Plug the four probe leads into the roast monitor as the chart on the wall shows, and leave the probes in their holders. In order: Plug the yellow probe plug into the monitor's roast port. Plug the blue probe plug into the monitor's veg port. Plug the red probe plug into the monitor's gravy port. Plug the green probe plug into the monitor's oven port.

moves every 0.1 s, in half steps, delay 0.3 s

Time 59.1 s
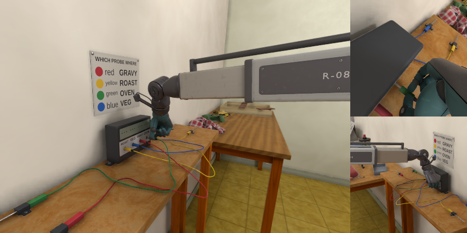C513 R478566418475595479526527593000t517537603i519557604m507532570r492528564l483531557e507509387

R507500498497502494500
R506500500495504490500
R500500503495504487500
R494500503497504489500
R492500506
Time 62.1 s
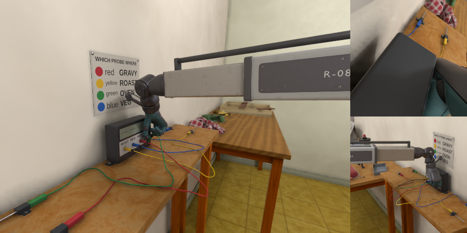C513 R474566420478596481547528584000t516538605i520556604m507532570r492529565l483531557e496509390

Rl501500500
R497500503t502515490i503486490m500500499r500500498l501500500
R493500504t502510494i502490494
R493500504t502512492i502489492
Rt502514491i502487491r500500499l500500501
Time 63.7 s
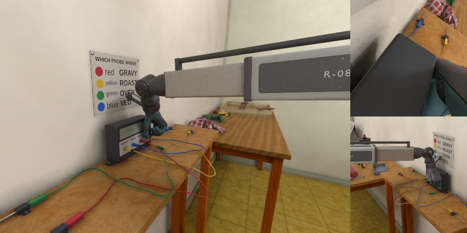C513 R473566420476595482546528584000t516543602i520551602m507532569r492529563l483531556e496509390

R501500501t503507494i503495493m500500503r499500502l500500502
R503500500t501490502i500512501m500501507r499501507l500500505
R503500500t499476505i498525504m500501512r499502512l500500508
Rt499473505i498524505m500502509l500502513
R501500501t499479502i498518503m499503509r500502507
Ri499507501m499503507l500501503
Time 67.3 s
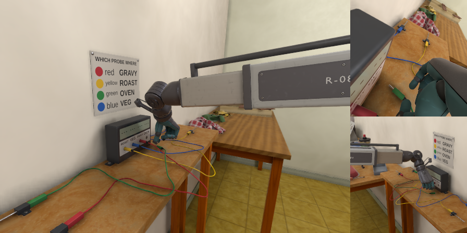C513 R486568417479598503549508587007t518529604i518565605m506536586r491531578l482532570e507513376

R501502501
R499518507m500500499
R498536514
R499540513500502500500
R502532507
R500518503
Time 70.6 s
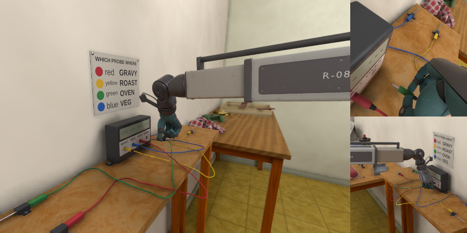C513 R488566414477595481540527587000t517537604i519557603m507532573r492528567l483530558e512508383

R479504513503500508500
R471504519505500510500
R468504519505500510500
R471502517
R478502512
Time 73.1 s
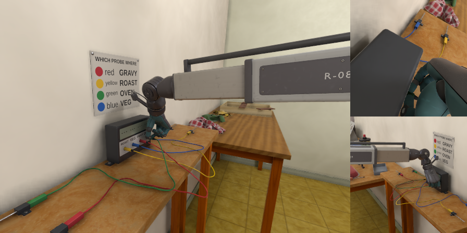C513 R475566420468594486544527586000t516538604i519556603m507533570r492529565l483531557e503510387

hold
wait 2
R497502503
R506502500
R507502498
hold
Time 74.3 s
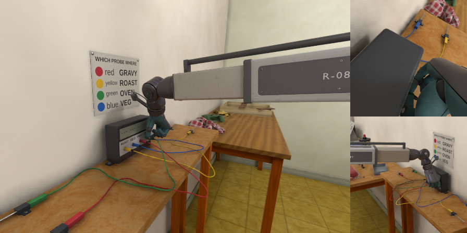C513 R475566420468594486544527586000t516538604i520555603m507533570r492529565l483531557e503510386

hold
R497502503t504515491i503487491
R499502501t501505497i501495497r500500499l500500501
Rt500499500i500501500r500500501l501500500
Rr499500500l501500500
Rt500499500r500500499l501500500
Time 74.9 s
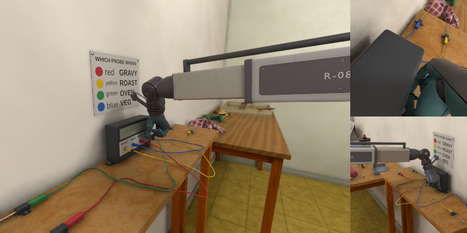C513 R475566420468594486544527586000t515538604i519556603m507533570r492529565l483531557e502510387

Rt500499500i499500500r500500499l499500500
Rt500497500i499502500l499500500
R501498501t500492500i499507502m500500504r500500503l500500504
R508484494t501490500i498512502m500501505r499501507l500499506
R518468484501500499500t501489501i498513502m500502511r499501505l500501509
R527462465504500496500t501490502i498511500m500501506r499500503l500501505
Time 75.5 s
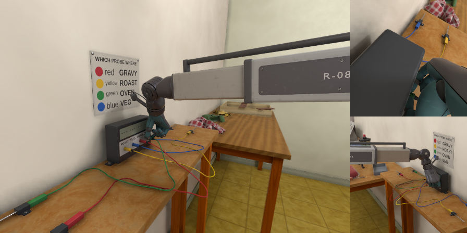C513 R475566420468594486543527586000t515535604i519559603m507533570r492529565l483531556e502510387

R534464447507498493500t501493501i499507500m500501504r500501503
R539466429510498490500t501497500m499502507r500501503l500501502
R540466419511496488500r500501503l500501502
R538468418512496487500r500501503l500501502
R537472425511498488500m500501502r500501503l500501502
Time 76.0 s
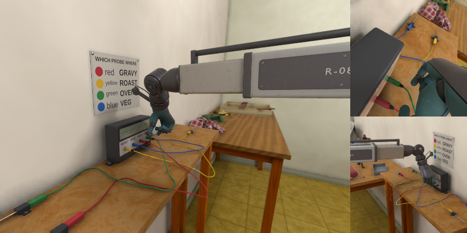C513 R481559411472595490544522587020t516520606i517575605m507534580r492530573l482531564e507504379

R529478440508498491500r500501503l500500505
R521484457505498494500l500500504
R512492478l500500503
Rm500500501
hold
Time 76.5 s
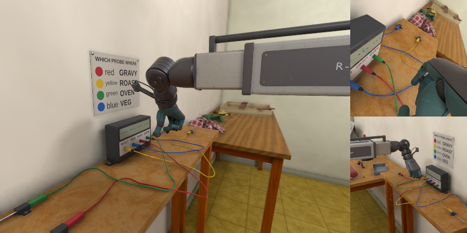C513 R490551392481598499543509590021t516520605i516576605m506536586r492532578l482532569e513499357

hold
hold
hold
hold
hold
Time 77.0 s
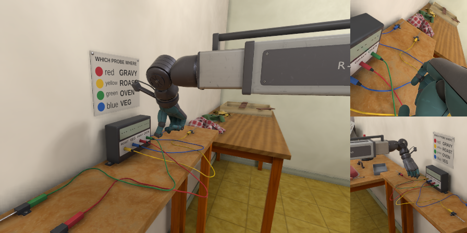C513 R491551390482598499543509590021t516520605i516576605m506536587r492532578l482532570e515499354

hold
hold
hold
hold
hold
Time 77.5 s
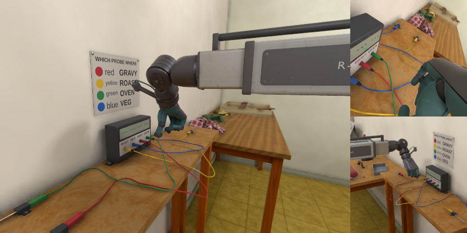C513 R491551390482598499543509590021t516520605i516576605m506536587r492532578l482532570e515499354

done
